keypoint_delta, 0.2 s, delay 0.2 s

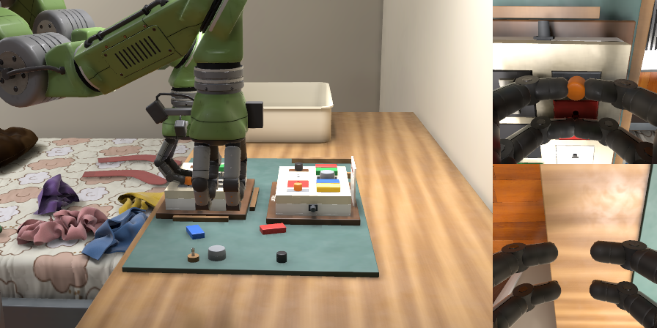R -35 281 812, 0 100 0, 8 0 100, 24, tips 18 -20 130, 18 20 130, -18 20 131, -18 -20 131. L -110 372 1211, 0 100 -1, -99 0 11, 8, tips 18 12 129, 18 -12 129, -18 -5 129, -18 5 129. Base. Camera 430, 0 27 96, 100 2 0

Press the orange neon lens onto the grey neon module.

R500500500499500496500500505t500500500i500500500m500500500r500500500 L500500500508500500492500501t500498499i500504499m500503499r500497499 B500500500
